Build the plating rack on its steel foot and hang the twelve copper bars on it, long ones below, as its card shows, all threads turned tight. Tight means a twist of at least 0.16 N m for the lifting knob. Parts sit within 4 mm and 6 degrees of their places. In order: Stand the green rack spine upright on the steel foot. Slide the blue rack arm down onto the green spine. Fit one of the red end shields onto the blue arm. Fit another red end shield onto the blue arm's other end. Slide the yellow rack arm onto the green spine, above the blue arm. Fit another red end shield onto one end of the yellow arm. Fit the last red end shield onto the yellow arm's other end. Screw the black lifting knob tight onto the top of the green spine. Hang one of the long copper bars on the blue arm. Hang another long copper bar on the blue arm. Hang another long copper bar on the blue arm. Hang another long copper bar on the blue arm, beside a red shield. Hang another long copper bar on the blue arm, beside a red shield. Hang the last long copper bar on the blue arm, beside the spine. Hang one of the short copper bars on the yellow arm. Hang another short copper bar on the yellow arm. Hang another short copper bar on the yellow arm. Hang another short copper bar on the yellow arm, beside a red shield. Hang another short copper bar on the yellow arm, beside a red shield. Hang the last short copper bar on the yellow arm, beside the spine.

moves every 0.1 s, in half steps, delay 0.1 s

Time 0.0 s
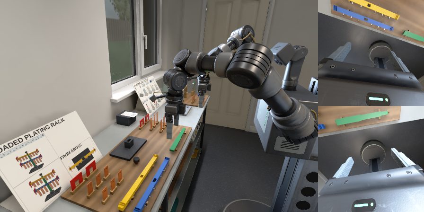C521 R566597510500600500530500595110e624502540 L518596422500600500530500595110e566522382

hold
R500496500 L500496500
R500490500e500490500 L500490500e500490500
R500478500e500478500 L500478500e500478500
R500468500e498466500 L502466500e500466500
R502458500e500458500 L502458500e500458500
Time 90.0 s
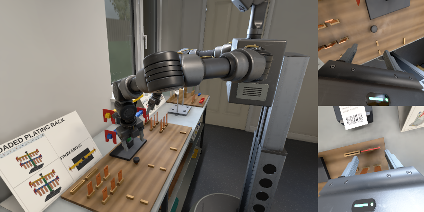C521 R485638576465593514537500593076e550539598 L476622436509596528576475560076e506526376

L508506500
L504502500498498498500
L502500500
hold
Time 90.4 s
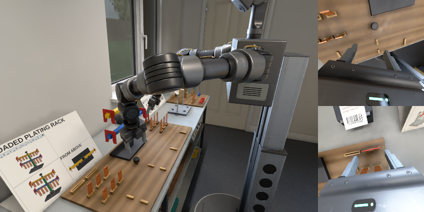C521 R485638576465593514537500593076e550539598 L478624436510596525572476565076e506527376

hold
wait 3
R494516502500502502500
R486534506502502502500
R482550508
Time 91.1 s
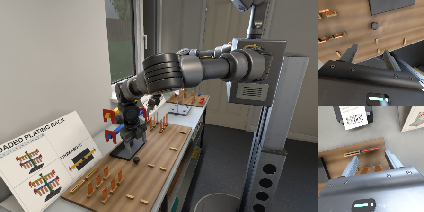C521 R485639576465593514537500593076e550540598 L478624436510596525572476565076e505527376

R478554508
R482546506500500502500
R488532504
R494516502
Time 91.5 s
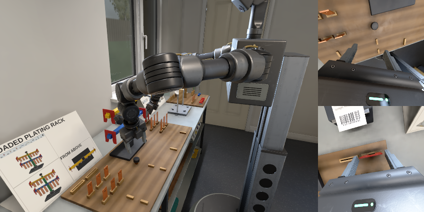C521 R481649578465592515537500593076e548548593 L478624436510596525572476565076e506527376

hold
hold
hold
R500500500500500500460
R500500500500500500460
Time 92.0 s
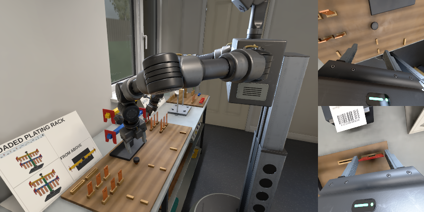C521 R480651578464592515537500593076e548549592 L478624436510596525572476565076e506527376

R500500500500500500460
R502500500500500500460
R500500500500500500490
R500500500500500500490
R500500500500500500490
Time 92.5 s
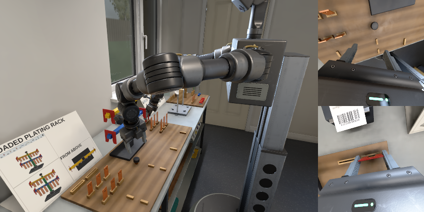C521 R480651578464592515537500593063e548549592 L478624436510596525572476565076e506527376

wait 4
R500480500
R500458498500498500500
R500432488500488500500
R502418474500476498500
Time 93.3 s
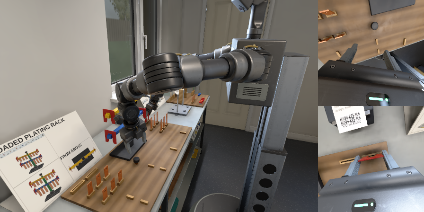C521 R480647578464592515537500593063e549547594 L478624436510596525572476565076e506527376

R500414466500464498500e504430524
R500418460500458498500e500432514
R500424458500456498500e502440512
R502428458500456498500e504442512
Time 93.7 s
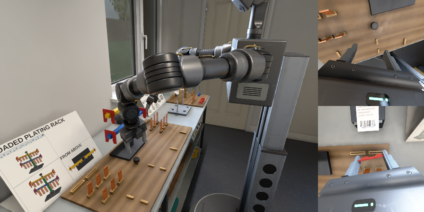C521 R480632572462592507517499599063e549535598 L478624436510596525572476565076e505527376

R502428458500456500500e502444508
R502428458500456500500 L500498500
R502428458500456498500
R502430458500456498500
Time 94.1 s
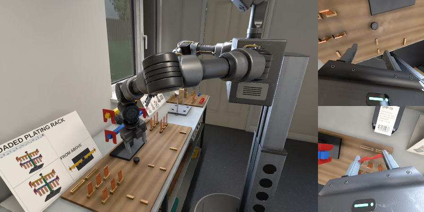C521 R480617563462592496487499599063e550524600 L478624436510596525572476565076e505527376

R500430458500458498500
R500432458500458498500
R500432456500456498500e498448484
R500432454500456500500
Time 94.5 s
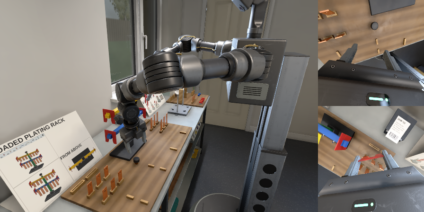C521 R481604555466593486459499591063e550515599 L478624436510596525572476565076e505527376

R498434452500456500500
R496434452498456500500
R492436450498456498500
R490440448500458498500
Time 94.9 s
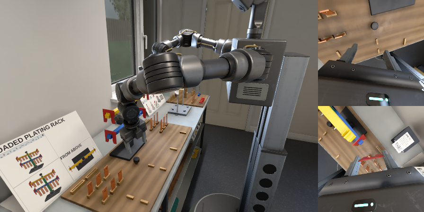C521 R480591546472593476433499575063e549506595 L478624436510596525572476565076e505527376

R488444442500458500500
R486450442500460500500
R482458446498464500500
R482470452498472500500
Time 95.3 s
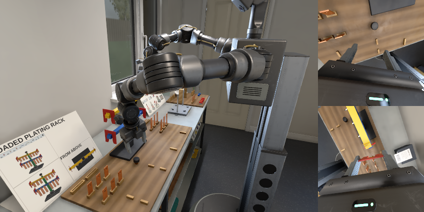C521 R478580535480593469415500553063e546499586 L478624436510596525572476565076e505527376

R484484464498480502500
R488492474500486502500
R492496488
Re498492488
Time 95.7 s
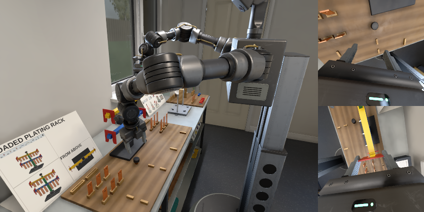C521 R475575528485593465408500539063e543497577 L478624436510596525572476565076e505527376

hold
R502500500
hold
hold
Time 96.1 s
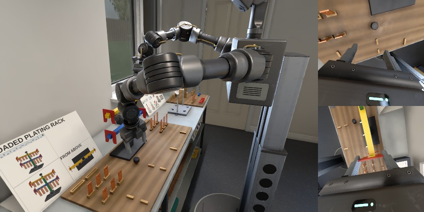C521 R474575527485593465407500538063e543496576 L478624436510596525572476565076e505527376

hold
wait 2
R500514500
R498532500498498500500
R498550500
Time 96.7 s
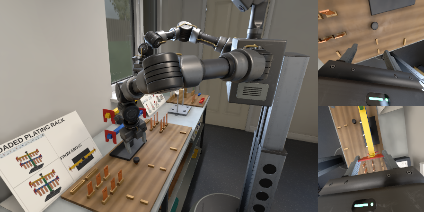C521 R474576527485593465407499538063e543497576 L478624436510596525572476565076e505527376

R500556500
R502550500
R502536500
R502524500
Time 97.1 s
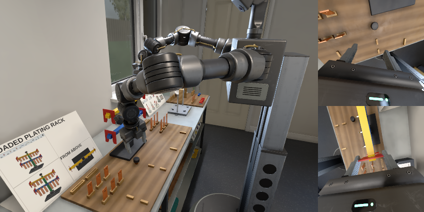C521 R474585527486592464407500537063e541504577 L478624436510596525572476565076e505527376

R500518500
R500512500
hold
hold
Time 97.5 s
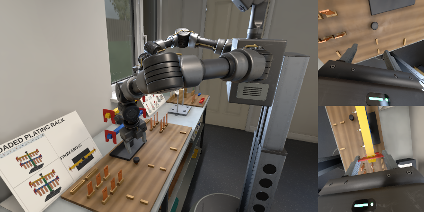C521 R474590527486592464407500537063e540506577 L478624436510596525572476565076e505527376

hold
R500500500500500500513
R500500500
hold
hold
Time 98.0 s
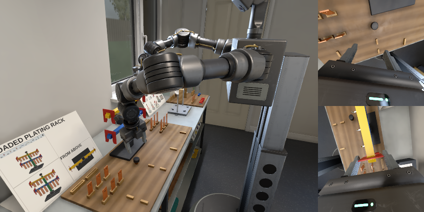C521 R474590527486592464407500537073e540507577 L478624436510596525572476565076e505527376

hold
hold
R506488512 L500504504498494500474
R512474528 L498508508496488500500
R522454552 L496516516490478502500e488506522
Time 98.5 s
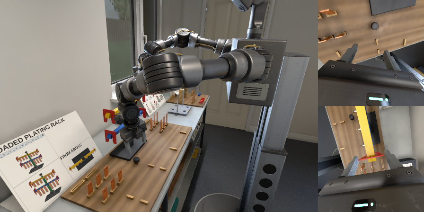C521 R475589528486592464407500537076e541506577 L478624436510596524571476567068e505527376

R535444570 L496522524486472502500e482506536
R545442586 L496528532484466502500
R553448594e561452578 L494532534484462500500
R557452596500500500500 L492536536484462502500
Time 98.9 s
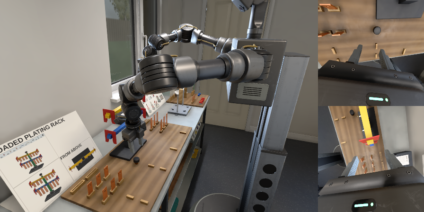C521 R481579542485592464407499537076e548499589 L477629441505598517556483581050e502529383

R557452594 L492540538484464502500
R555452594 L492540538486464502500
R557452596 L492540538486466502500
R557452594e572468553 L492534536488470502500
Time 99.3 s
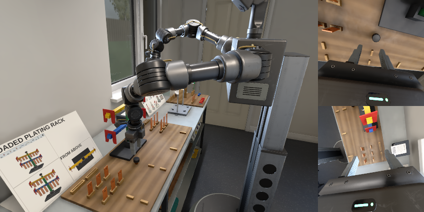C521 R492569561485592464407499537076e561491603 L475637448501600508534492594050e498534395

R557452594e572468545 L494528530490476502500
R557452594e570470539 L496522522492484500500
R557452592 L498514514494490500500
R555452588e564486536 L498508506
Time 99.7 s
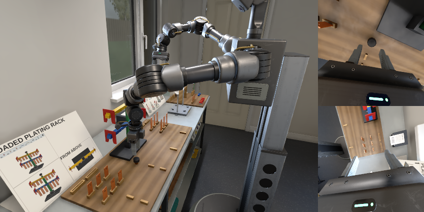C521 R503560579485592464407499537076e575486614 L474642453500600501520499598050e496539406

R553454584e556490530 L500504502500498500500
R545460572e546494524
R536466560e534498518
R526478542
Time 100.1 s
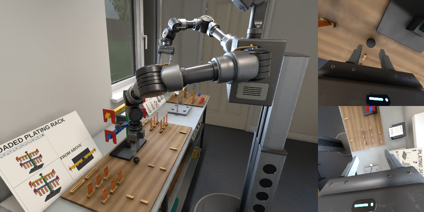C521 R513551595485592464407499537076e587483620 L474643454500600500518500598050e496540408

R516484526
R508492514
hold
hold
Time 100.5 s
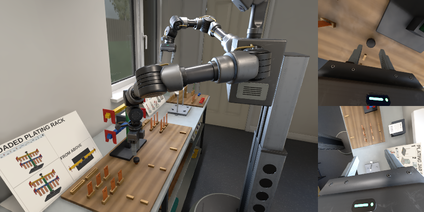C521 R516549600485592464407499537076e591483621 L474643454500600500518500598050e496540408

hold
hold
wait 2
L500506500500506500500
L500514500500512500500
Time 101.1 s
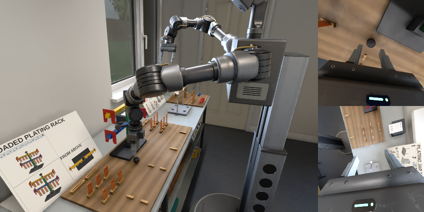C521 R516549600485592464407500537076e591483621 L474643454500600500518500598050e496540408

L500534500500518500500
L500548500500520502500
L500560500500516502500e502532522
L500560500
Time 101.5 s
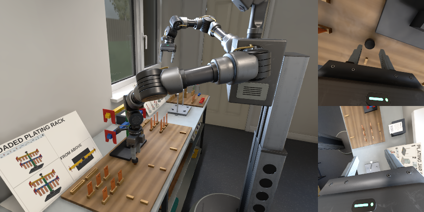C521 R516549600485592464407499537076e591483621 L474650454500600500530500595050e496543410

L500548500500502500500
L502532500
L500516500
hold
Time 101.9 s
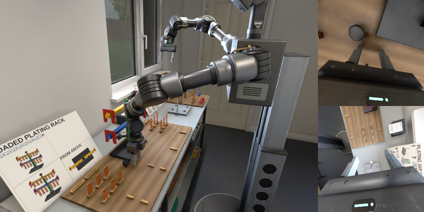C521 R516549600485592464407500537076e591483621 L474659454500600500532500595050e497549413

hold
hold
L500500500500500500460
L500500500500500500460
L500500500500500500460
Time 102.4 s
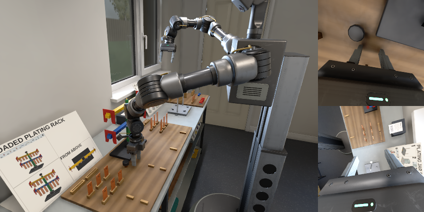C521 R516549600485592464407500537076e591483621 L474659454500600500532500595041e497550413

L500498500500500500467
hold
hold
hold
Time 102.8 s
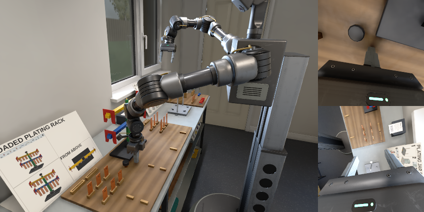C521 R516549600485592464407500537076e591483621 L474659454500600500532500595000e497550413

hold
L496494494502500506540
L490484488504500514540
L482470478508500524540
L476462474510500530540
L472458472512500536531
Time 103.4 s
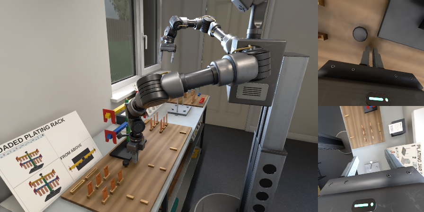C521 R516549600485592464407500537076e591483621 L472656452492600503532500595017e498548407

L472460476512500536500
L478466480512500532500
L482474486510500526500e514490454
L486484490506500520500
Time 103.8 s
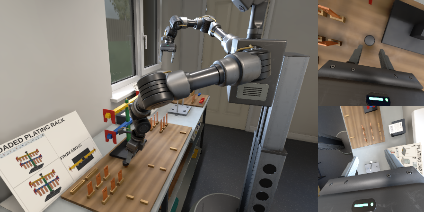C521 R516549600485592464407500537076e591483621 L467649447469595510532500595048e500544392

L490490494504500514500
hold
hold
L500498500
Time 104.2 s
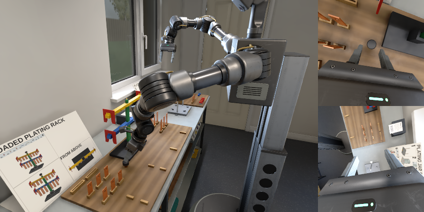C521 R516549600485592464407500537076e591483621 L465646446460590513532500595048e502543388

hold
hold
hold
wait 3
L494518504500498500500
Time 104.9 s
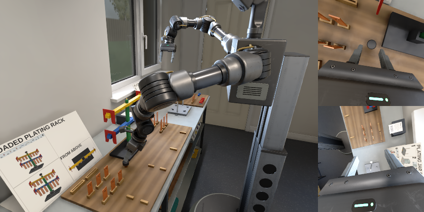C521 R516549600485592464407500537076e591483621 L465646446460590513532500595048e502543388

L488536508500494500500
L482552510
L476552510
L480546508
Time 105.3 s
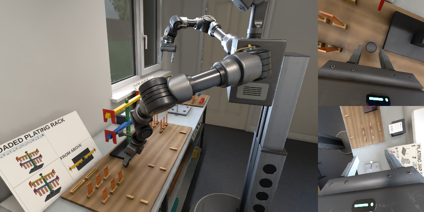C521 R516549600485592464407499537076e591483621 L462653447460591512529500596048e502548391

L486532504e498518522
L494516502
hold
L500500500
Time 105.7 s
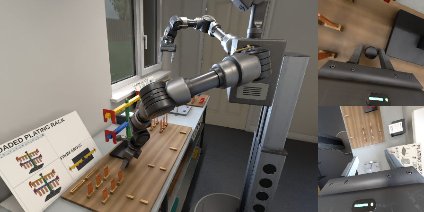C521 R516549600485592464407500537076e591483621 L460659448459591512529500596048e501552396

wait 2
L500500500500500500460
L500500500500500500460
L500500500500500500460
hold
L500500500500500500465
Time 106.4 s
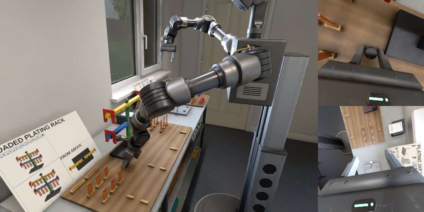C521 R516549600485592464407499537076e591483621 L460659448459591512529500596035e501552396

hold
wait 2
L500480500
L504462498
L522450484500496500500
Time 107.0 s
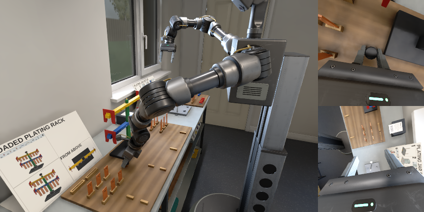C521 R516549600485592464407500537076e591483621 L460657448459590512529500596032e501551395

L546454466500492500500
L572476447500488500500e518482440
L584500437500486500500e524498442
L582512439500484500500e524504448
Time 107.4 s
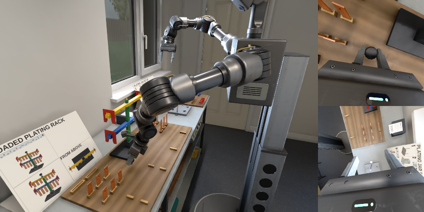C521 R516549600485592464407500537076e591483621 L470650441458590510524500597032e503546386

L568508449500484500500e528516454
L550502464500486500500e526518460
L534500476500490500500e520516472
L516498488e510506486
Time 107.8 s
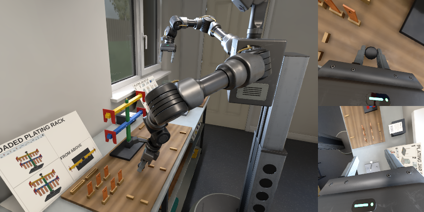C521 R516549600485592464407500537076e591483621 L482651432458590506514500599032e508549377

Le504502496
hold
hold
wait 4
L500516500
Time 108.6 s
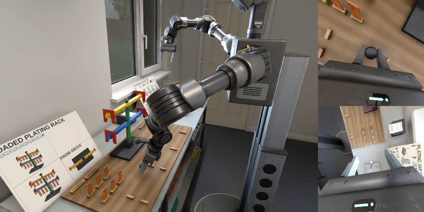C521 R516549600485592464407500537076e591483621 L483651431457590505513500599032e510549375

L500530500500498502500
L500536500
L500528500500500502500
L500516500
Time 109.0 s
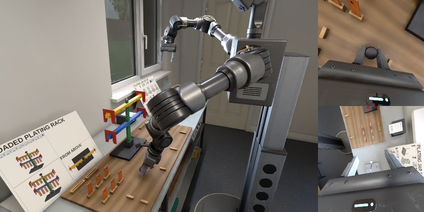C521 R516549600485592464407500537076e591483621 L483657431457590505512500599032e510553376

L500506500
hold
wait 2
L500502500
L500504500
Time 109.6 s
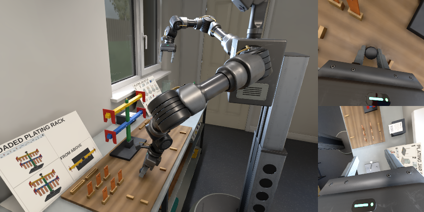C521 R516549600485592464407500537076e591483621 L483658431456590505512500599032e510554376

L502504500
L502504500
L502504500
L500504500
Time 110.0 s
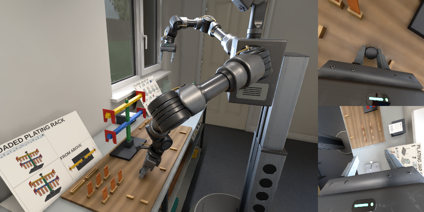C521 R516549600485592464407500537076e591483621 L483659431456590505512500599032e510555376

L500500500
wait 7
L500498500
hold
hold
hold
L500500500500500500517
hold
hold
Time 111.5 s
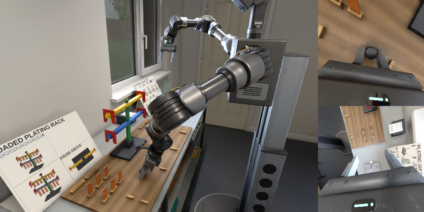C521 R516549600485592464407500537076e591483621 L483659431456590505512500599032e510555376

hold
hold
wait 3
L508484498
L516468498
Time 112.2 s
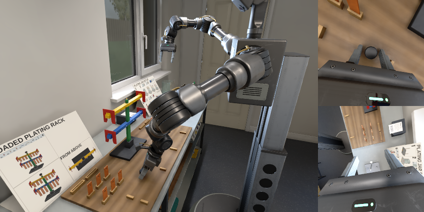C521 R516549600485592464407500537076e591483621 L483659431457590505512500599049e510555376

L518452498500500494500
L516450498498500484500
L504462498496500472500
L492480500494500464500
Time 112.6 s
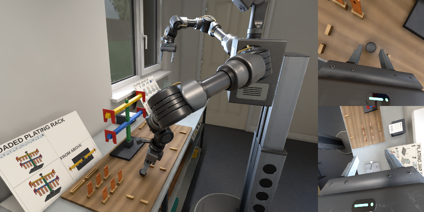C521 R516549600485592464407499537076e591483621 L486650431462592505513500599049e510550374

L486488500494498460500e472468536
L490482500496498460500e474468536
L496476500496498466500
L500476500496498472500
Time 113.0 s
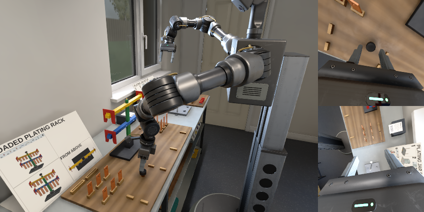C521 R516549600485592464407500537076e591483621 L484647431487599502512500599049e506544379

L502480500498500480500
L502486500498500486500
L502492500
hold
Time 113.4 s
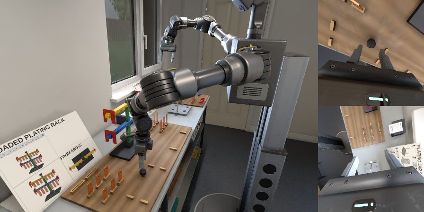C521 R516549600485592464407499537076e591483621 L485643431499600500511500599049e503540383

L500500500
hold
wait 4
L502522500
L502544500
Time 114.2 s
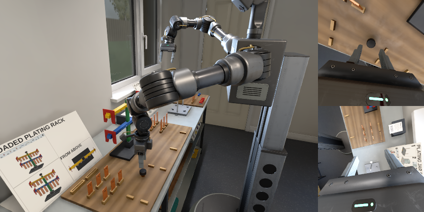C521 R516549600485592464407500537076e591483621 L485643431500600500512500599049e503540383

L500564500
L498570500
L500560500
L502542500
